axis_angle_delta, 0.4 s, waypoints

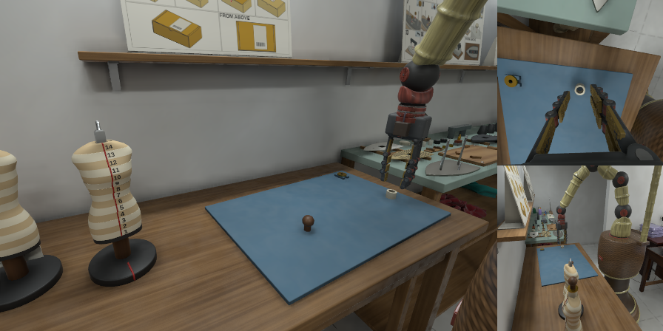R 455 -268 74, 1 1 -100, -100 -8 -1, 45. Camera 148 473 355, 76 -55 -34, -58 -81 1

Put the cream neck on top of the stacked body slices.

position: 0.2 0.0 -2.8; rotation: -0.79 0.61 0.00 0.8
